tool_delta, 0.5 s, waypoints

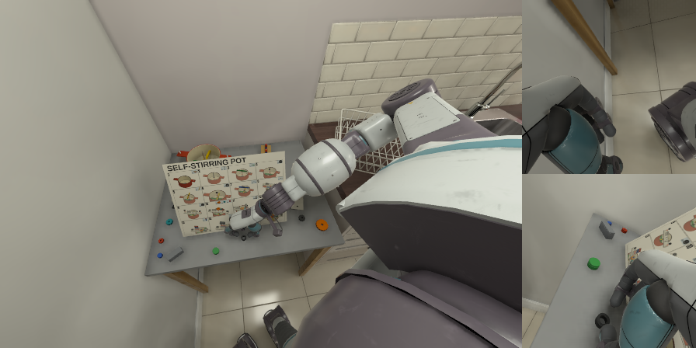R -70 715 265, -4 100 -9, -100 -4 3, 16, tips 25 33 133, 26 84 135, 9 54 93. L -200 972 -177, 27 89 -36, 53 -45 -72, 30, tips 21 -33 153, 30 -83 154, 6 -83 155. Base. Head -36 51. Camera 1533, 0 78 63, 100 0 0

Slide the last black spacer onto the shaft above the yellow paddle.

R501500519500500500499t500501500i500500500m500500500 L500500500500500500501t500500500i500498501m500500500 B500500500
